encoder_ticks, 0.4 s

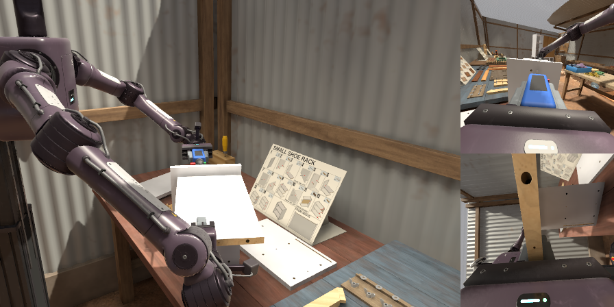R joints 57 61 -101 36 -28 113 113, 450 -445 318, 12 99 1, 0 1 -100, 16. L joints 60 38 -97 74 7 60 -119, 513 -8 327, -9 -100 3, -100 9 -1, 42. Torso joints 870. Base. Camera 346 -1115 711, 23 92 -31, 97 -24 1
2699,2747,904,2463,1735,3332,3328,16,2726,2481,947,2890,2131,2725,692,42,870,0,0,2048

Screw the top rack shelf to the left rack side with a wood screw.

2722,2746,880,2495,1748,3313,3330,0,2728,2472,945,2907,2129,2692,690,32,870,0,0,2048
